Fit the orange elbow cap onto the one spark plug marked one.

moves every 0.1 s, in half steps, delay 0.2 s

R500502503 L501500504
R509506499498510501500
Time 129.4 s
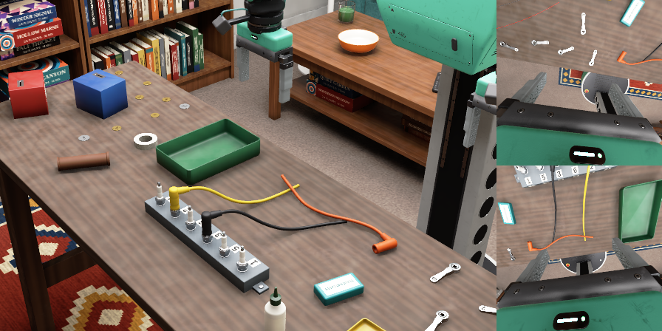C533 R509659564500600500435500576110e480607654 L603654493500600500436500577110e692574506

R521510492496524505497
R533518484494540509500
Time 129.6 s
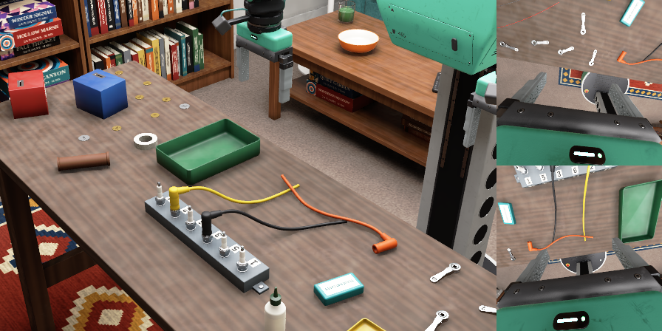C533 R509659564500600500435500576110e480607654 L603654493500600500436500577110e692574506

R544524476491554511494
R552528472488562514500
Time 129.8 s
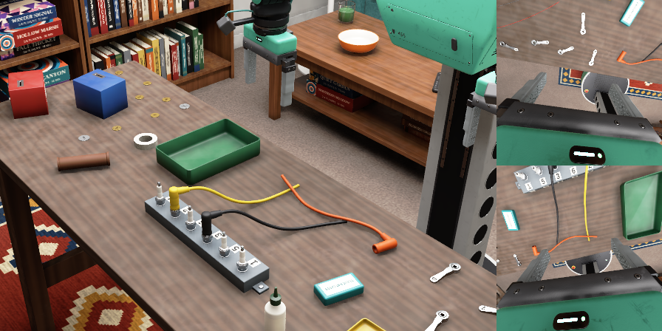C533 R512660563497600498446500584107e481606652 L603654494500600500436500577110e692574506

R557532469485568513491
R557536469481572511500
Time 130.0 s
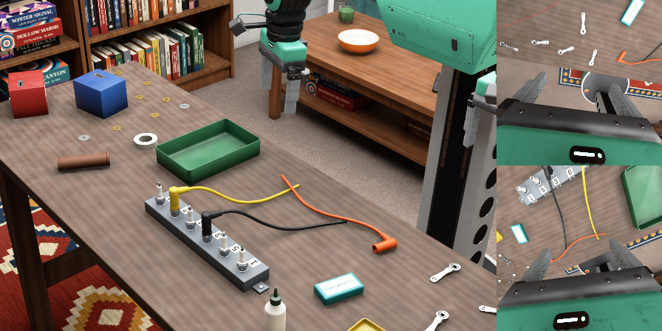C533 R516662560493600497460500592101e482606648 L603654494500600500436500577110e692574506

R558538468478572511490
R557540469475570510500 L500500503
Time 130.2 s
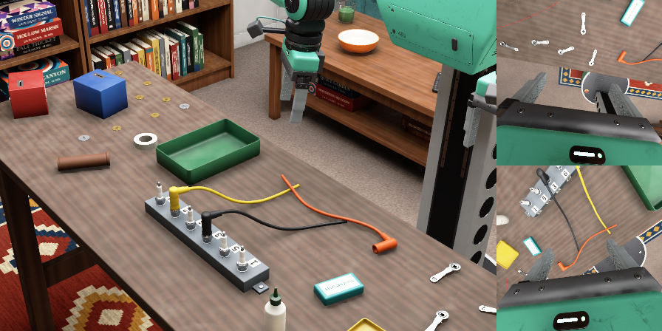C533 R524667555485599493492506599092e485606642 L603654493500600500436500577110e692574506

R558540468474570509490
R558542471473568507500
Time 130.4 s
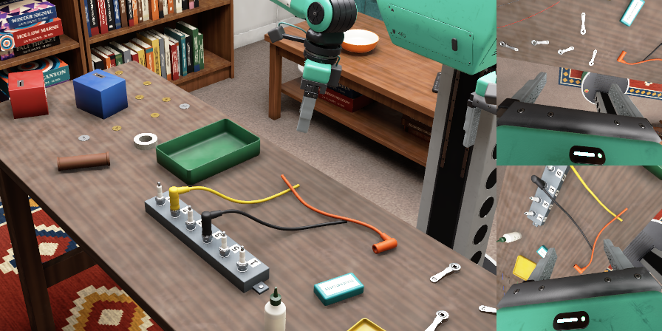C533 R530671552479597490519514597082e488607635 L603654494500600500436500577110e692574506

R555542470470568507489
R553544471466568505500
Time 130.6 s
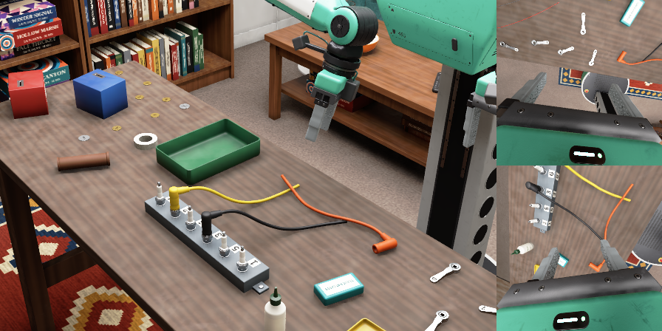C533 R537675548472595487543524587072e492608628 L603654493500600500436500577110e692574506

R552544472464566504491
R550544474462564503500
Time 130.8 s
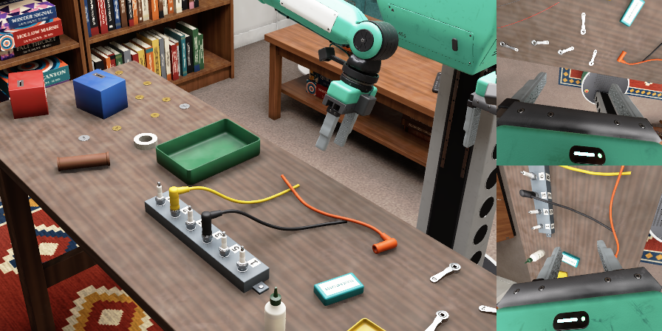C533 R543680544466593484563535570061e496611621 L603654493500600500436500577110e692574506

R547544473460564502492
R546544474460562502500
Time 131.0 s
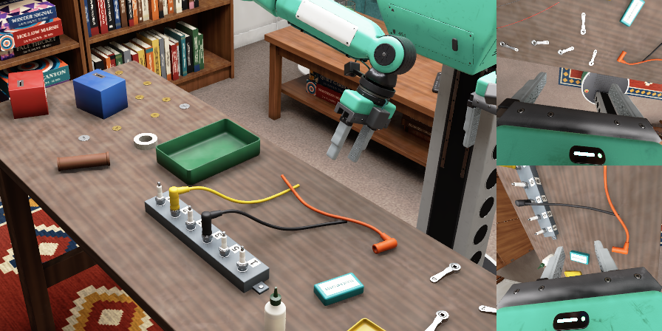C533 R549685541460590480577544546052e501616615 L603654493500600500436500577110e692574506

R542544477458560501494
R539544479454560498500
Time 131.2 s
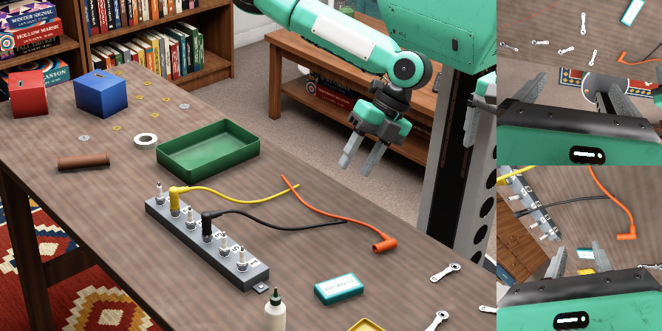C533 R554690537455586477585550519044e507621609 L603654493500600500436500577110e692574506

R538544480452558498500
R534544483450556499500
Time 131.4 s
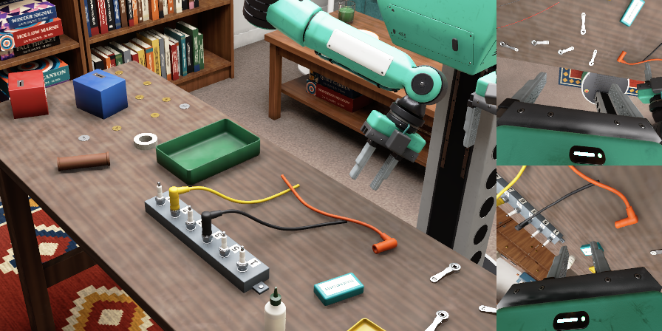C533 R558695534449582475586550491038e513627604 L603654493500600500436500577110e692574506

R530544483449556498500
R525542487446552494500
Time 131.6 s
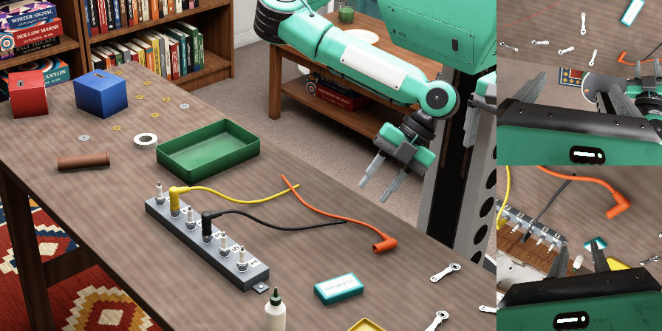C533 R562698532445579473583547470038e518634601 L603654493500600500436500577110e692574506

R522542489446550494497
R516536491449546495497e539526486
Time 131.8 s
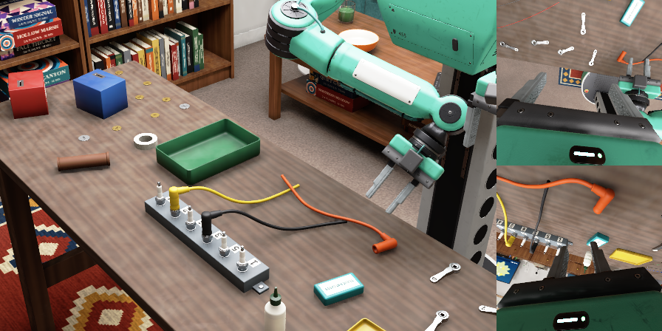C533 R566704530439573470571534439038e524641599 L603654493500600500436500577110e692574506

R511530495454538494500e533516488
R509530496468526496500e525524497
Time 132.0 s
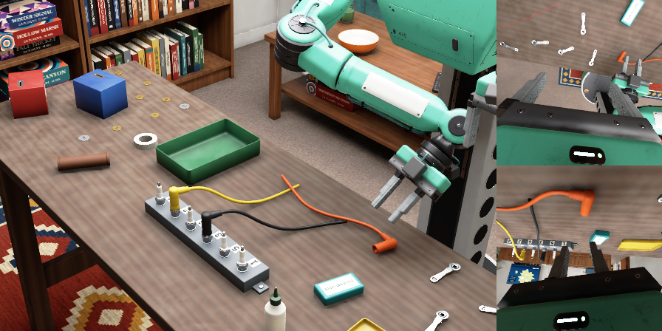C533 R568709528434568468558518421035e528648598 L603654493500600500436500577110e691574506

R507534500483512497500
R504526502
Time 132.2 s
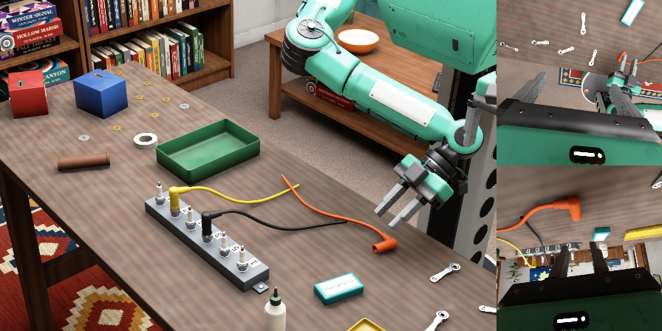C533 R569712527431564466547504412035e532649597 L603654493500600500436500577110e691574506

R500512503
hold
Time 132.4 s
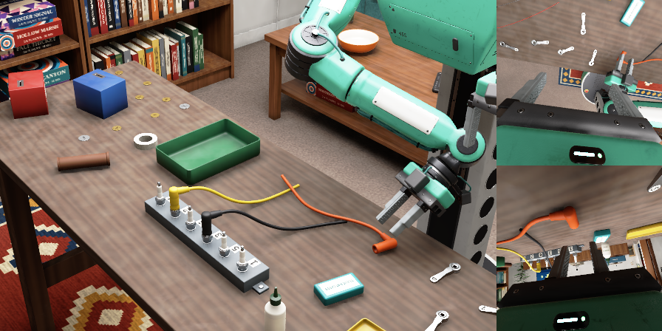C533 R570715527430563465545500411035e534653597 L603654493500600500436500577110e691574506

hold
hold
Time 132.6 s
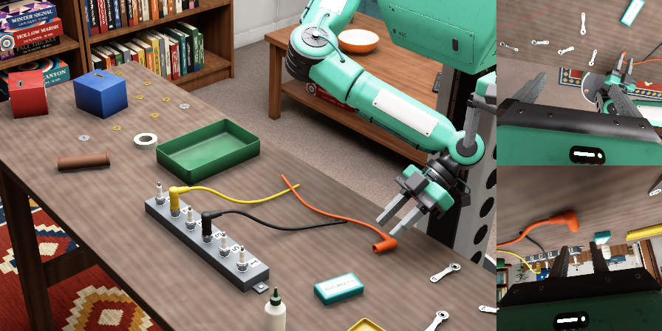C533 R570716527431563465545500411035e534653597 L603654493500600500436500577110e691574506

hold
hold
R501502504
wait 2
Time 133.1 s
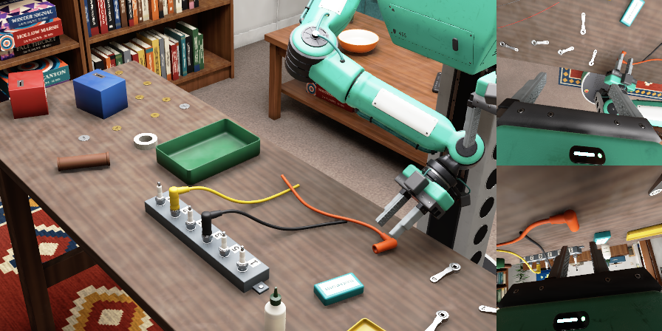C533 R570716527431563465545500411035e534653597 L603654493500600500436500577110e691574506

R500502503
R497512502500502500500
R492526503
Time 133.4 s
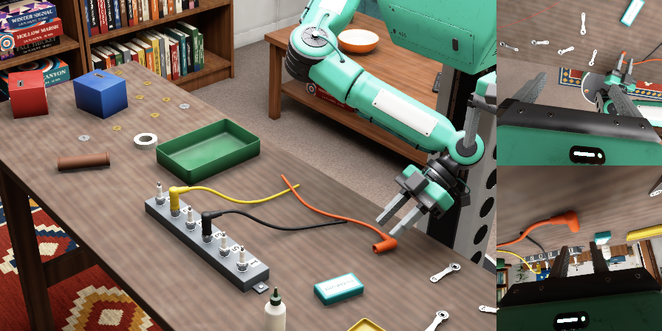C533 R570716527431563465545500411035e534653597 L603654493500600500436500577110e691574506

R494534505
R494538505
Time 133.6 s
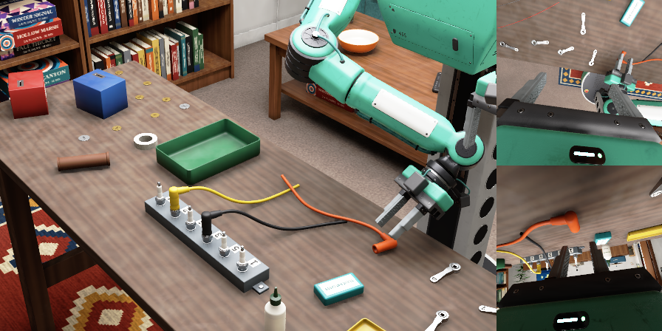C533 R569717527431563465545500411035e535654597 L603654493500600500436500577110e691574506

R497534502
R500528503
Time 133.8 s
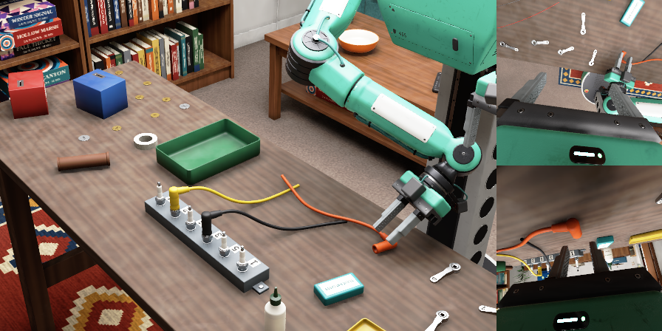C533 R568721528430563466544500410035e535656598 L603654493500600500436500577110e691574506

R501520502
R501514502
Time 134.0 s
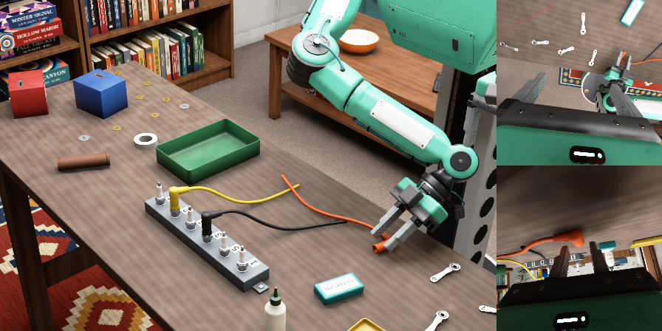C533 R568724528430563466544500410035e536658598 L603654493500600500436500577110e691574506

hold
hold
